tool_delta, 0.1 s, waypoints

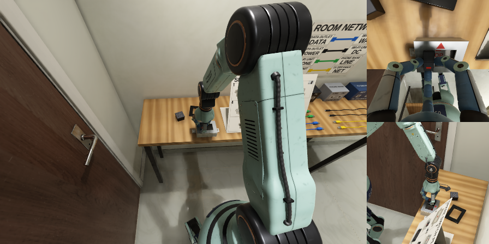R 99 655 469, 0 100 0, 89 0 -45, 26, tips 0 -20 146, 20 11 146, -17 10 146. Base. Camera 712, 0 79 61, 100 0 0

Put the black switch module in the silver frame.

R500500500500500499506t500496500i503501500m497502500 B500500500
